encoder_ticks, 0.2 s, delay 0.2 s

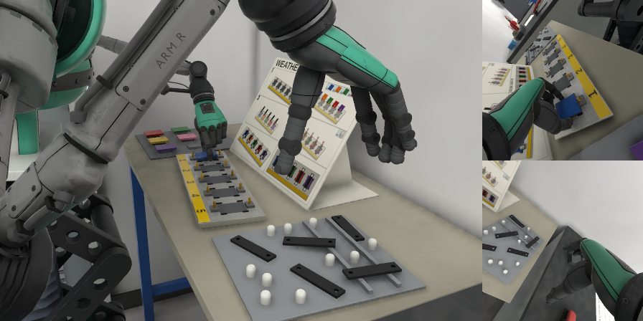R joints -14 42 58 136 67 -100 2, 321 -434 265, 0 0 -100, 100 0 0, 96, tips 15 -12 123, 21 106 124, 4 106 125, -13 107 122, -28 104 102. L joints 55 66 -71 95 111 -60 -85, 424 247 29, 6 -1 -100, 11 99 0, 27, tips 14 -18 124, 15 -74 125, 6 -45 63, -10 -43 56, -22 -42 51. Torso joints 261. Base. Camera 65 -768 413, 39 85 -35, 91 -41 0
1884,2524,2703,3593,2809,905,2075,96,15,-12,123,21,106,124,4,106,125,-13,107,122,-28,104,102,2673,2804,1237,3134,3308,1370,1080,27,14,-18,124,15,-74,125,6,-45,63,-10,-43,56,-22,-42,51,261,0,0,2048

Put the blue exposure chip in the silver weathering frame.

1884,2524,2702,3593,2809,906,2075,96,15,-12,123,21,106,124,4,106,125,-13,107,122,-28,104,102,2672,2805,1237,3135,3309,1371,1081,33,15,-12,124,15,-80,125,6,-44,65,-10,-43,57,-22,-41,52,261,0,0,2048
